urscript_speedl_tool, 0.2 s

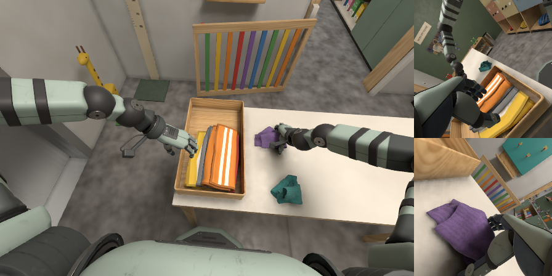R 301 678 407, -1 100 2, 8 -2 100, 81, tips 12 -19 98, 17 99 98, 3 98 100, -11 98 97. L -77 511 260, 7 100 1, -99 7 11, 46, tips 13 -10 105, 17 -69 105, 3 -69 105, -10 -69 102. Base. Head 5 58. Camera 686, 0 85 53, 100 0 0

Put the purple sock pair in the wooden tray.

speedl(in_tool([-0.001, 0.000, -0.006, 0.00, 0.00, 0.00]), a=5) # right
rq_move(0) # right
set_thumb([0.000, 0.000, 0.000]) # right
set_index([0.000, -0.006, 0.004]) # right
set_middle([0.000, -0.016, 0.009]) # right
set_ring([0.000, -0.014, 0.009]) # right
speedl(in_tool([0.000, 0.000, 0.000, 0.00, 0.00, 0.00]), a=5) # left
rq_move(108) # left
set_thumb([0.000, 0.000, 0.000]) # left
set_index([0.000, 0.000, 0.000]) # left
set_middle([0.000, 0.000, 0.000]) # left
set_ring([0.000, 0.000, 0.000]) # left
set_base([0.000, 0.000, 0.00])
set_head([0.00, 0.00])
